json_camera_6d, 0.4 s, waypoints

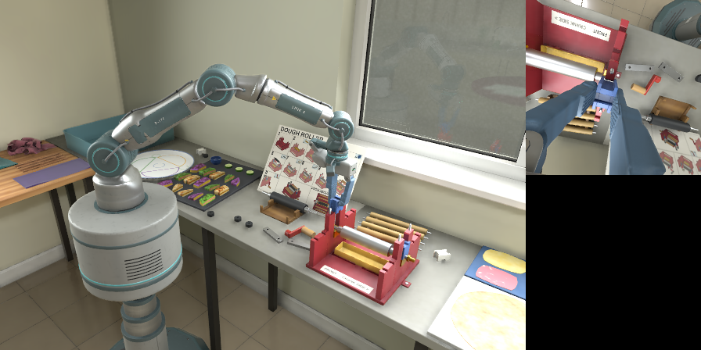R 227 78 1322, 0 90 44, -75 -29 59, 27. Base. Camera 838, 0 -90 -43
{"arm": {"position": [0.227, 0.078, 1.322], "rotation": [-0.657, 0.328, -0.679, -0.754, -0.289, 0.589], "gripper": 0.027}, "base": [0.000, 0.000, 0.000]}

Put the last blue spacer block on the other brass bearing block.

{"arm": {"position": [0.227, 0.089, 1.327], "rotation": [-0.657, 0.328, -0.679, -0.754, -0.289, 0.590], "gripper": 0.017}, "base": [0.000, 0.000, 0.000]}
